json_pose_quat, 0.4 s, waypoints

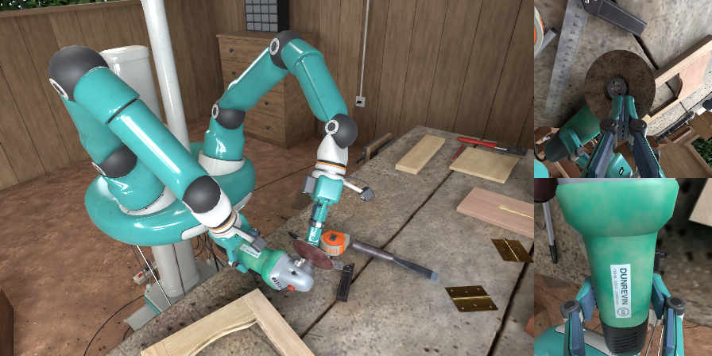R 450 -107 814, 3 41 -91, 5 -91 -41, 58. L 578 -40 885, 12 -55 -83, 69 -56 47, 0. Camera 912 -498 1362, -61 61 -50, 73 68 -6
{"right": {"position": [0.450, -0.107, 0.814], "rotation": [0.210, -0.977, -0.023, -0.022], "gripper": 0.058}, "left": {"position": [0.578, -0.040, 0.885], "rotation": [0.289, 0.881, 0.371, -0.056], "gripper": 0.000}}

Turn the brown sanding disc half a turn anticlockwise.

{"right": {"position": [0.450, -0.105, 0.816], "rotation": [0.210, -0.977, -0.032, -0.024], "gripper": 0.049}, "left": {"position": [0.606, -0.035, 0.873], "rotation": [0.289, 0.881, 0.371, -0.055]}}
